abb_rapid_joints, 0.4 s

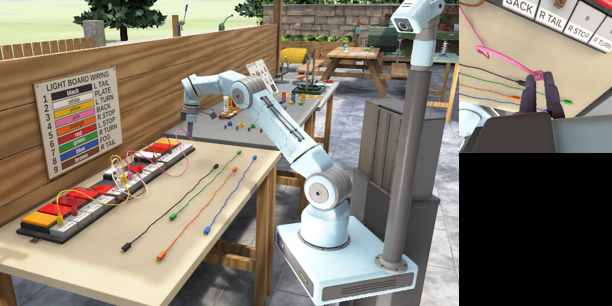R joints 55 46 -12 56 -13 91 -91, 400 -557 973, 9 0 -100, -3 -100 0, 12. Torso joints 427. Base. Camera 631 1047 1460, -23 -91 -33, -97 24 0
MoveAbsJ [54.6,46.4,-12.2,55.9,-13.0,90.7,-90.8], vmax, fine, tool0;
g_MoveTo 11.6;
Set_torso [427.1];
Set_base [0.0,0.0,0.0];

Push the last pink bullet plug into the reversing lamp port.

MoveAbsJ [50.8,43.2,-12.8,64.9,9.2,65.9,-68.3], vmax, fine, tool0;
g_MoveTo 0.0;
Set_base [-0.1,-0.1,0.0];
